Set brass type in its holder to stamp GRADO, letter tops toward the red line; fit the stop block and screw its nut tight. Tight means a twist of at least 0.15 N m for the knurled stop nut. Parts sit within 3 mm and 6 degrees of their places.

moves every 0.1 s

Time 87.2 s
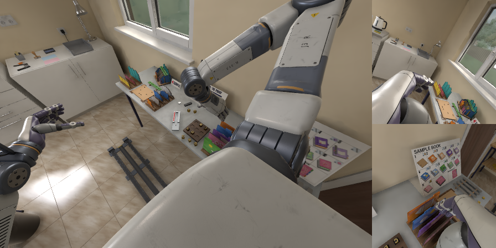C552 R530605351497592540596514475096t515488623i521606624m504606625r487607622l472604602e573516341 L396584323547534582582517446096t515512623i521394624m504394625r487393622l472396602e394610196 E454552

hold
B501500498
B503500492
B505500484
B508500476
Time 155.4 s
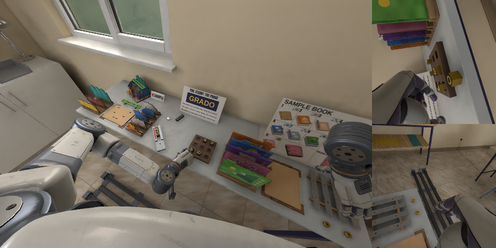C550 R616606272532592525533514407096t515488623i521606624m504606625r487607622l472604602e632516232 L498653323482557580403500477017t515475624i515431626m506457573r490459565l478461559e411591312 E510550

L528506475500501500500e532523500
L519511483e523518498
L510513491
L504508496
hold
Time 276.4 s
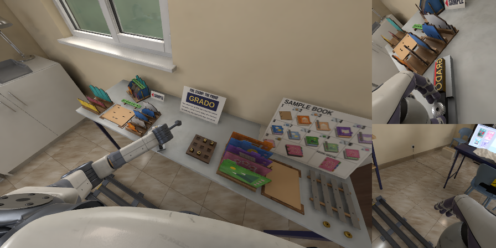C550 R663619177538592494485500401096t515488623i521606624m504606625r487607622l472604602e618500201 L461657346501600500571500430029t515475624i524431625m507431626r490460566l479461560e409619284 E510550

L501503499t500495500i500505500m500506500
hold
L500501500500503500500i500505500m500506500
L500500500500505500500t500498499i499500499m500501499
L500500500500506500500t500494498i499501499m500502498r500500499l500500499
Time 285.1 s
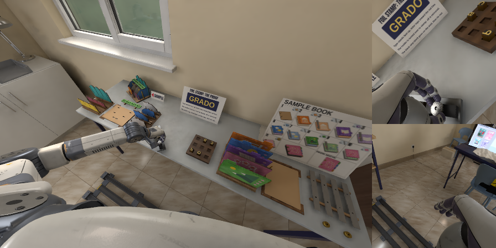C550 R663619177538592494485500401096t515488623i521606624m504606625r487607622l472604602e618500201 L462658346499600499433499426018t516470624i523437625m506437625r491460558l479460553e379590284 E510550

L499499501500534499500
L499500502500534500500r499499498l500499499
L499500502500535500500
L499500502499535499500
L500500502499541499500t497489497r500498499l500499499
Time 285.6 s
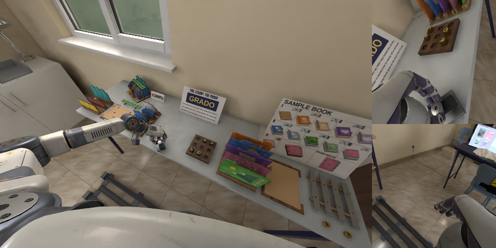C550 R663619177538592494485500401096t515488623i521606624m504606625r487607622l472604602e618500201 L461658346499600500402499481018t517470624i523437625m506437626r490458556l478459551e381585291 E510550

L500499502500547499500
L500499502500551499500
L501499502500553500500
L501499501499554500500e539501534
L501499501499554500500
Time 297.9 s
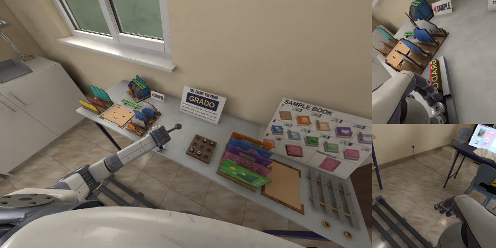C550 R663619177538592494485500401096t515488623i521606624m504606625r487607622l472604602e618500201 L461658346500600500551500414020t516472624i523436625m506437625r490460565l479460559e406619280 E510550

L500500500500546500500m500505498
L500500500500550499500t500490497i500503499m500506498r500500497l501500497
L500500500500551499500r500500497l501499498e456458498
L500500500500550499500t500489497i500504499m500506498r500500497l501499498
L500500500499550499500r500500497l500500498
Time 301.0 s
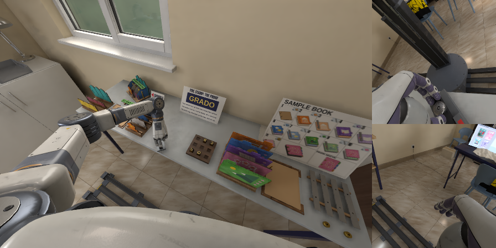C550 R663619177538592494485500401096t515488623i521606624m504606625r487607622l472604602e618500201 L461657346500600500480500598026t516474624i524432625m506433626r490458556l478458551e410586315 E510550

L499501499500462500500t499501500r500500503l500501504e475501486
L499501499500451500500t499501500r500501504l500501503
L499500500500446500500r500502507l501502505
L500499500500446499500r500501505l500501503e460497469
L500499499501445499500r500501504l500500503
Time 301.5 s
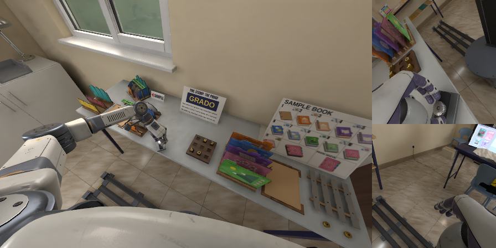C550 R663619177538592494485500401096t515488623i521606624m504606625r487607622l472604602e618500201 L461657346499600500409499542028t515475624i524432625m506431626r490460563l478460556e393586303 E510550

L500500499501446500500r500500502l500500502
L500500499500452499500r500500502
L500500500501459499500l500500501e480488482
L500500500501463500500r500500501l500500501
L501500499500465500500e490502484
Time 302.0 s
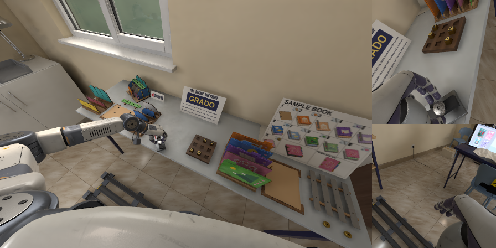C550 R663619177538592494485500401096t515488623i521606624m504606625r487607622l472604602e618500201 L461657346499600499407499462028t515475624i524432625m506431626r490460566l478460559e379581291 E510550

L502500499500465499500e494516480
L501500499500465499500e498525478
L500500500501467500500l501501501
L499501500501471500500
L499502500506482496500
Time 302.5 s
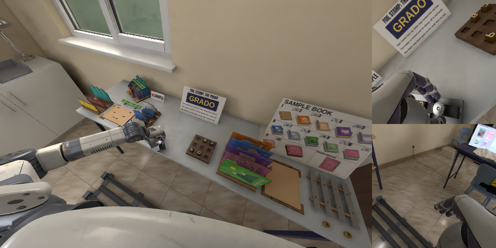C550 R663619177538592494485500401096t515488623i521606624m504606625r487607622l472604602e618500201 L461657346501600501443502418028t515475624i524432625m506431626r490460566l479461560e379591282 E510550

L499505499511493493500t500495500i500505500m500506500
L499504498509499495500
L499502498504501498500i500505500m500506499
L500501500t499500500i500505500m500505499
L500501501500501500500t500492498i499504499m500505498r500500499l500500499
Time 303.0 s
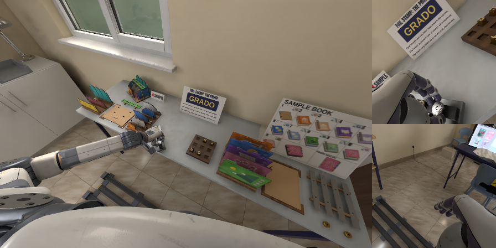C550 R663619177538592494485500401096t515488623i521606624m504606625r487607622l472604602e618500201 L461658346508599511445514417021t515473625i524437626m506437626r490460566l479461560e377593276 E510550

L500501500500502500500t501482494i499508497m500508496r500500497l500500498
L500501500500504500500t502472490i498510496m500511495l501500497
L500500500500509500500t502474491i498511496r500500497
L500500500500514500500i498512496r500500497l501499497
L500500500500517500500m500512495r500500497
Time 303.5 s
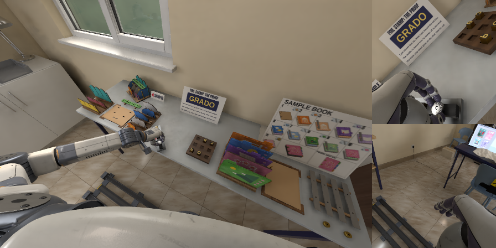C550 R663619177538592494485500401096t515488623i521606624m504606625r487607622l472604602e618500201 L461658346509599510433513427018t516470624i524437625m506438625r490460562l479461556e376589278 E510550

L500500500500518500500r500500497l500500498
L500500500500518499500r500500497l500500498
L500501500499517499500
L500501500499517500500t500476491r500499498l500499498
L500500500500517500500
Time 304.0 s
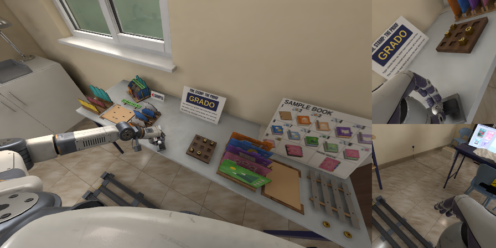C550 R663619177538592494485500401096t515488623i521606624m504606625r487607622l472604602e618500201 L461658346512599506413513453017t518470624i524437625m507438625r491460558l479460553e376581285 E510550

L500500500500518500500
L500501500500518500500r499499499l500499499
L501500500500518500500
L501500500500518500500
L501501500500517499500t497477492m499510496r500499499l500499499
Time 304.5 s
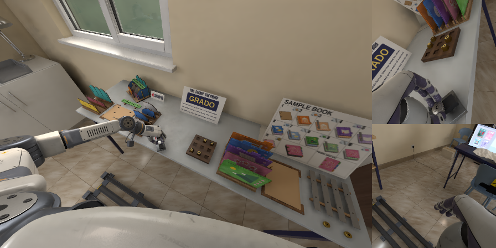C550 R663619177538592494485500401096t515488623i521606624m504606625r487607622l472604602e618500201 L461658346513599502402513483017t519469624i524437625m506439625r490459557l478459552e379583289 E510550

L500500500500517499500
L500500499500518500500
L501500500500518500500t495477491r500499499
L501500500500518500500e512503513
L501500500500517500500
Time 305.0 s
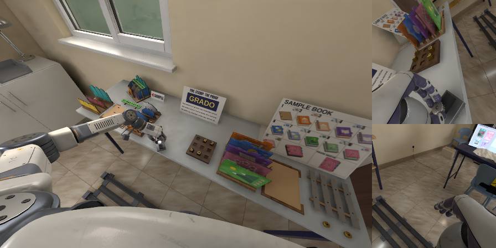C550 R663619177538592494485500401096t515488623i521606624m504606625r487607622l472604602e618500201 L461658346514599498402514513016t519469624i524437625m505439625r490457556l478458551e384586294 E510550

L500500500500511500500
hold
Lt493477491
hold
Lt496482494i499511497m500507498
Lt498493498i500504499m500503499
L500501499t500501500i500499500m500499500
Lt500503500i499497500m500497500
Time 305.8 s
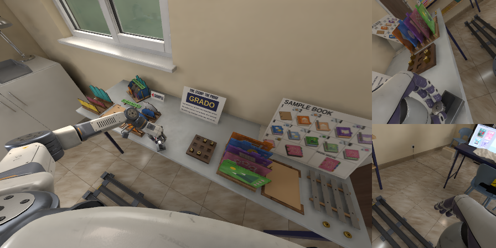C550 R663619177538592494485500401096t515488623i521606624m504606625r487607622l472604602e618500201 L461659346514599497403514522018t520470624i524436626m505439625r490457556l478458551e386587296 E510550

Lt499504500i499495500m500495500
Li500496500
Li500498500
L500500501t499501500m501497500r500501502l500501502
Lt497501500r500501504l500501503
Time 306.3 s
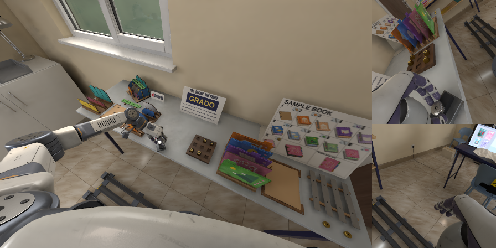C550 R663619177538592494485500401096t515488623i521606624m504606625r487607622l472604602e618500201 L461659346514599496404514522027t519474624i524431626m505433625r490458557l478459552e386587296 E510550

Lr500503505l501502506
L500499501t497501500m501499500r500501506l500501504
Ll500500503
Lr500500504l500500502
Lm500499500r500500502
Lr500500502
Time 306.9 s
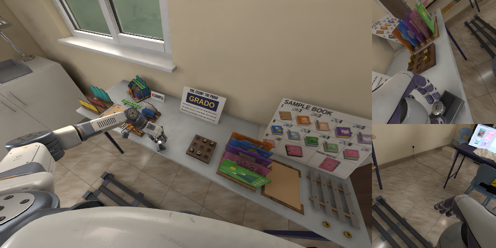C550 R663619177538592494485500401096t515488623i521606624m504606625r487607622l472604602e618500201 L461659346514599496403514522029t515475624i524431626m506432625r490460565l478460558e386587296 E510550

L501499500501501504500l500500501
L502496499502501511500r500500501
L503494499502496512500
L502496500502487507500l501501501
L500499500501478502500
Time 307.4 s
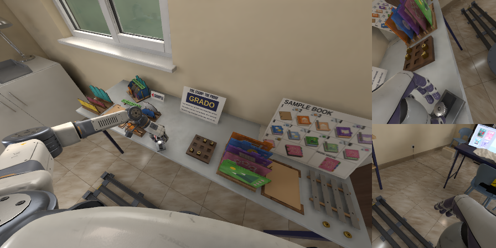C550 R663619177538592494485500401096t515488623i521606624m504606625r487607622l472604602e618500201 L461657346500600500401500515029t515475624i523431626m506431625r490460566l478460559e385584297 E510550

L498500500500468500500
L499500500500463500500e484488487
L500501499500464500500
L501500499500466500500e491505484
L501499499500471499500e495516482
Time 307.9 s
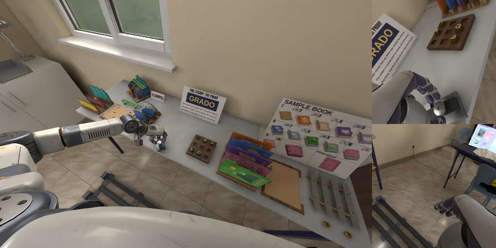C550 R663619177538592494485500401096t515488623i521606624m504606625r487607622l472604602e618500201 L461657346499600500411499454029t515475624i523431626m506431625r490460566l479461559e378581290 E510550

L500500500501476499500
L499503500504484495500
L498506499508493490500
L497505499507499492500
hold
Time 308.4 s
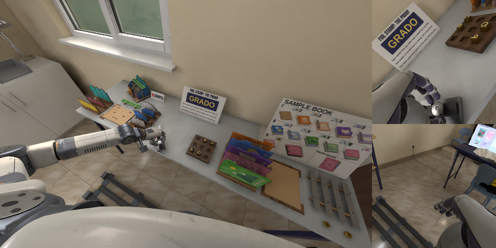C550 R663619177538592494485500401096t515488623i521606624m504606625r487607622l472604602e618500201 L461658346510599508426513434029t515475624i523432626m506431625r490460566l479461559e375585282 E510550

hold
Lt500497500i500504500m500503500
Lt500491500i500505500m500510500
Li500505500m500504500
Lt500502500i500506500m500505500
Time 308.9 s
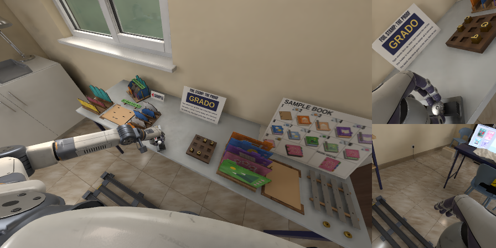C550 R663619177538592494485500401096t515488623i521606624m504606625r487607622l472604602e618500201 L461658346510599508426513434020t515472625i524435626m506437625r490460566l479461559e375585282 E510550

L501500500t500496499i500503499m500502499
L501500500501500500500t501483495i499509497m500508497r500500498l500500498
Lt503474491i498511496m499510495r500500497
Ll501500497
Lt503476492i498512496m499510496r500500497
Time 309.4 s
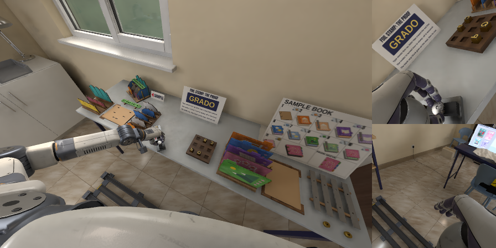C550 R663619177538592494485500401096t515488623i521606624m504606625r487607622l472604602e618500201 L461658346510599509426513434017t515470624i524437625m505439624r490460563l479461557e375585281 E510550

L501500500500506500500t503475491i498514495m500511496r500500497l501499497
L501500500500512500500t504473490i498515495
L500500500500514500500t504471489i497516495m500512495r500500497l500500498
L500500500499515499500t503469487i497516494m500512494l500500498
L501500500499515499500t502468486i497518493m500513494r500499497l500500498
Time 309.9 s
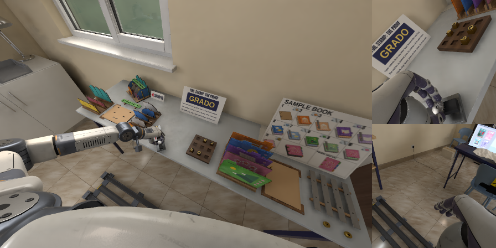C550 R663619177538592494485500401096t515488623i521606624m504606625r487607622l472604602e618500201 L461658346512599506414513450016t517469624i524436626m505440625r490460559l479460554e376580285 E510550

L501500500500515500500t501470487m500512494l500499498
L501500500501514500500t500470488i497517494
L501500500500514500500t499470487i497518493r499499498l500499499
L501500500500513500500t497470487m501511495l500499499
L501500500500513499500t496471488i497517494r499499499
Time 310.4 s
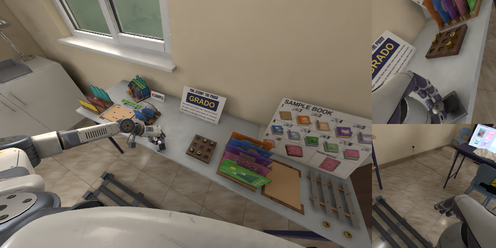C550 R663619177538592494485500401096t515488623i521606624m504606625r487607622l472604602e618500201 L461658346513599503405513473015t521469624i524437626m505441624r490459556l478459551e378582288 E510550

L501500499500512499500m501509496r500498499
L501500499500512500500t493472489i497517494
L501500498500511500500
L501500498500510500500t491473489m500508497
L501500498500509500500
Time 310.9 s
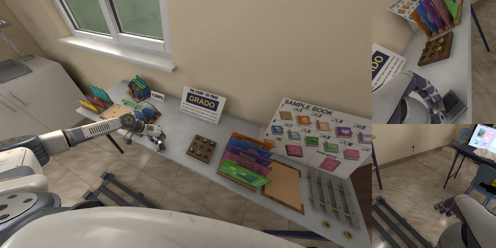C550 R663619177538592494485500401096t515488623i521606624m504606625r487607622l472604602e618500201 L461658346514599501401514493015t521469624i523436626m505441624r490457556l478459551e381584290 E510550

L501500498500508500500t490474489i498516494
L501500499500506500500m501507496
Lt489474489
Lt488474489
hold
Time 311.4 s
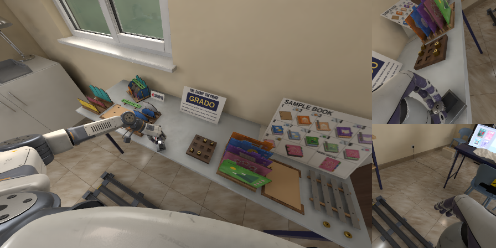C550 R663619177538592494485500401096t515488623i521606624m504606625r487607622l472604602e618500201 L461658346514599500401514500016t521469624i524436626m506441624r490457556l478459551e382585291 E510550

Lt490477491i498514495m500507497
Lt495490497i499506498m500503499
Lt501501500i500499500m500499500
L500501499t500503500i500497500m500497500
L500501499500501501500t500504500i500495500m500495500
Lt496505500i500495500m500492500r500502504l500500502
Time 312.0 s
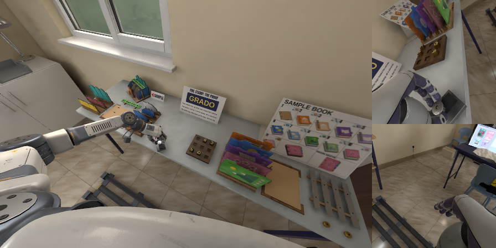C550 R663619177538592494485500401096t515488623i521606624m504606625r487607622l472604602e618500201 L461659346514599500401514501024t521473624i524432626m505437625r490457556l478459551e382585292 E510550

Lt495504500i500497500m501492501l500501503
Lt495501500m501495501r500502507l501502506
hold
Lt498499500i500501500l500500503
L499500499m500501500r500500502l500500502
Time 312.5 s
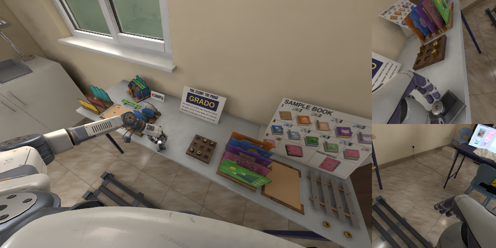C550 R663619177538592494485500401096t515488623i521606624m504606625r487607622l472604602e618500201 L461659346514599500401514501030t516475624i524431626m506430625r490459563l478460557e382585292 E510550

Lr500500502l500500502
Lr500500502
hold
hold
L500487500499500500500t500502500i500497500m500497500
L500474499499499500500t500506500i500494500m500494500e493485500
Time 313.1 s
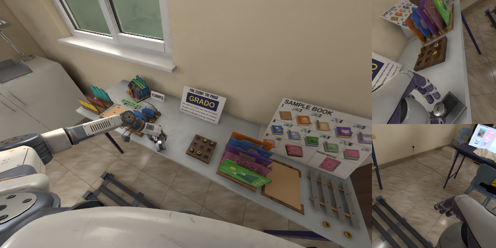C550 R663619177538592494485500401096t515488623i521606624m504606625r487607622l472604602e618500201 L461655346514599499401514501031t515476624i524430626m506430625r490459565l479460559e381585291 E510550

L499468496497495501500t500508500i500492500m500492500
L499469492493490502500
L499475490491488501500
L499482489490487501500
L498486489490486501500
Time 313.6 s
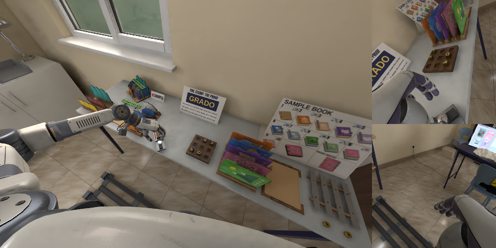C550 R663619177538592494485500401096t515488623i521606624m504606625r487607622l472604602e618500201 L460641341512599488403509479045t515483624i524423626m506423625r490459565l479460559e376576289 E510550

L498486489490486500500
L497487489490486500500
L497487488490486500500
L497487488490486499500
L497487489490486498500
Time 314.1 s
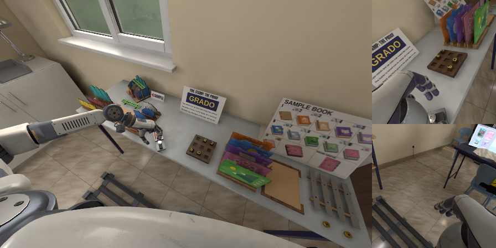C550 R663619177538592494485500401096t515488623i521606624m504606625r487607622l472604602e618500201 L459634334518595474412504453045t515483624i524423626m506423625r490459565l479460559e371570283 E510550

L497487490490486497500
L497488490491487497500
L498491492493490498500
L499494494496493499500
L499497497498497499500
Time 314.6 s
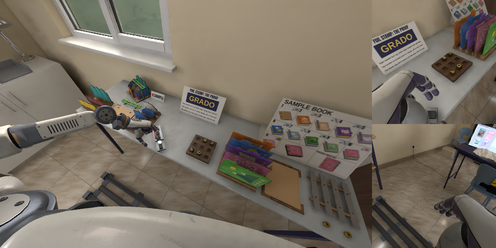C550 R663619177538592494485500401096t515488623i521606624m504606625r487607622l472604602e618500201 L458629329527590466423500437045t515483624i524423626m506423625r490459565l479460559e367566278 E510550

hold
hold
hold
hold
hold
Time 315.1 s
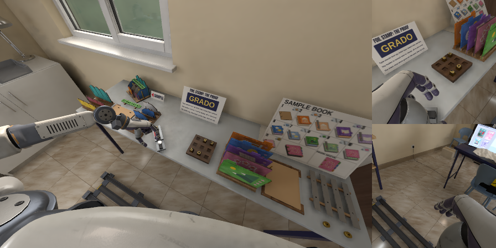C550 R663619177538592494485500401096t515488623i521606624m504606625r487607622l472604602e618500201 L458629329528590466422500437045t515483624i524423626m506423625r490459565l479460559e367565277 E510550

hold
hold
hold
hold
hold
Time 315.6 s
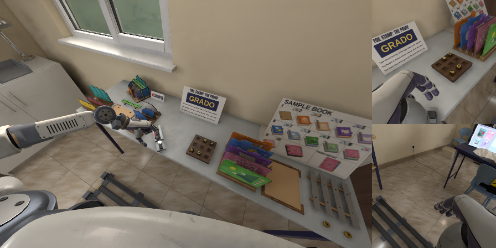C550 R663619177538592494485500401096t515488623i521606624m504606625r487607622l472604602e618500201 L458629329528590466422500437045t515483624i524423626m506423625r490459565l479460559e367565277 E510550

done
